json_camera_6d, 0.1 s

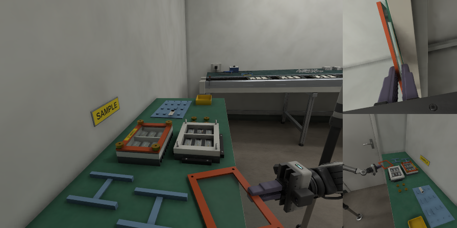R 194 188 424, -98 13 -13, 8 93 36, 8. Base. Camera 346, -6 -93 -36
{"arm": {"position": [0.194, 0.188, 0.424], "rotation": [-0.165, -0.348, 0.923, 0.077, 0.928, 0.364], "gripper": 0.008}, "base": [0.000, 0.000, 0.000]}

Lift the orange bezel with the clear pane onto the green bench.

{"arm": {"position": [0.194, 0.188, 0.424], "rotation": [-0.165, -0.349, 0.922, 0.080, 0.927, 0.366], "gripper": 0.020}, "base": [0.000, 0.000, 0.000]}
